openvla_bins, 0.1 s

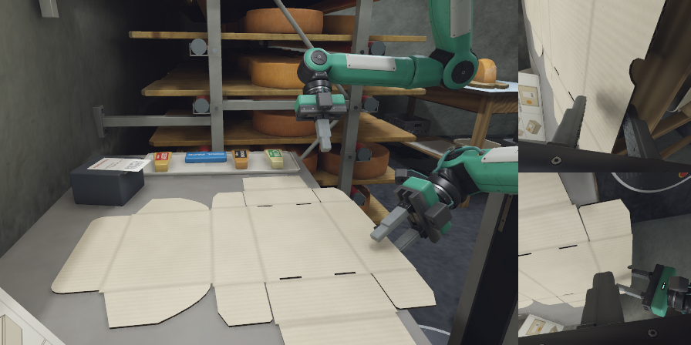R 153 -62 789, 8 95 -29, 99 -4 14, 0. L 220 126 599, -77 62 -17, 53 76 37, 40. Base. Camera 337, 1 -93 -36

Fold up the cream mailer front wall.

128 128 128 128 128 128 1 127 121 125 128 128 128 92 128 128 128
